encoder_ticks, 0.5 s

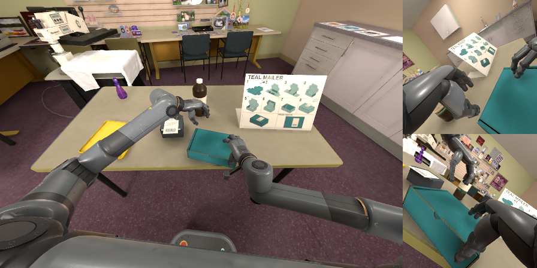R joints 29 65 -73 131 -21 -57 96, 483 -83 794, 38 16 -91, 90 16 41, 93, tips 17 -8 123, 28 100 125, 6 101 124, -17 101 121. L joints 34 43 -33 107 64 -52 1, 615 56 866, 10 -31 -95, -65 70 -30, 46, tips 17 -16 124, 26 -77 125, 6 -78 124, -15 -78 121. Torso joints 558. Base. Head 6 49. Camera 128 8 1310, 66 6 -75, 10 -100 0
2375,2788,1215,3540,1812,1395,3137,93,17,-8,123,28,100,125,6,101,124,-17,101,121,2439,2536,1675,3267,2777,1452,2059,46,17,-16,124,26,-77,125,6,-78,124,-15,-78,121,558,0,0,2048,2111,2602

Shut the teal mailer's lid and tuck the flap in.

2431,2875,1239,3566,1940,1508,3077,89,17,-5,124,28,101,124,6,101,124,-18,101,121,2384,2537,1685,3341,2548,1400,2322,45,16,-16,124,26,-77,125,6,-77,124,-15,-78,121,558,0,0,2048,2110,2602
